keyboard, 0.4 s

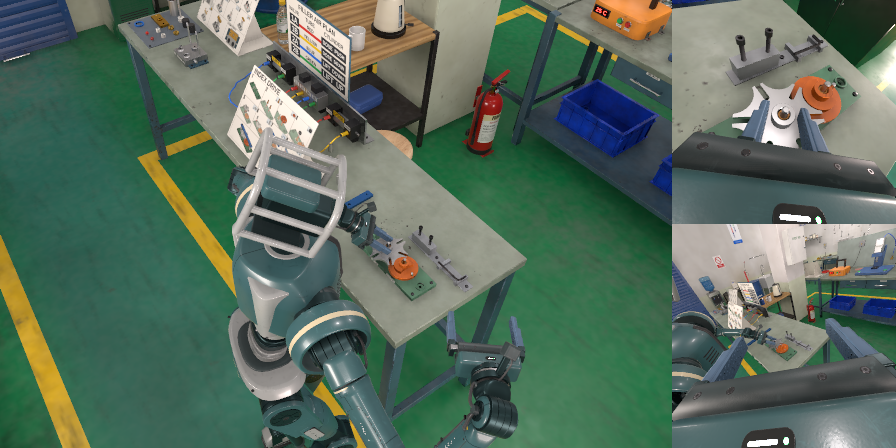R 300 973 628, 9 13 99, 100 1 -9, 110. L 184 1412 1195, 80 58 -14, -17 0 -99, 40. Base. Camera 1467, 1 74 67, 100 -1 0

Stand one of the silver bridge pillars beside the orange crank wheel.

L> a16 r31 w3
